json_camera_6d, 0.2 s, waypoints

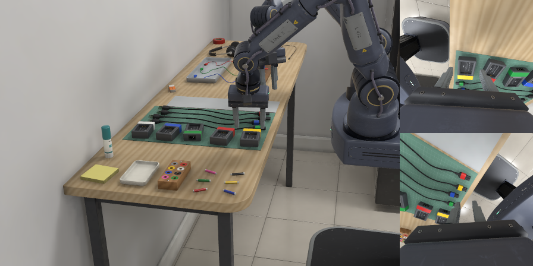R 224 -151 1740, 10 96 25, 95 -17 26, 28. L 145 -29 1567, 9 78 62, -98 -4 19, 63. Base. Camera 1484, -4 -92 -40
{"right": {"position": [0.224, -0.151, 1.740], "rotation": [-0.295, -0.208, 0.933, 0.950, -0.166, 0.264], "gripper": 0.028}, "left": {"position": [0.145, -0.029, 1.567], "rotation": [-0.178, 0.622, -0.763, -0.980, -0.042, 0.195], "gripper": 0.063}, "base": [0.000, 0.000, 0.000]}

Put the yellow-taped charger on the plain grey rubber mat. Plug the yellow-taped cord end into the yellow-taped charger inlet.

{"right": {"position": [0.213, -0.132, 1.746], "rotation": [-0.613, -0.094, 0.785, 0.771, -0.287, 0.568], "gripper": 0.028}, "left": {"position": [0.145, -0.029, 1.567], "rotation": [-0.168, 0.623, -0.764, -0.982, -0.034, 0.188], "gripper": 0.063}, "base": [0.001, 0.001, 0.000]}
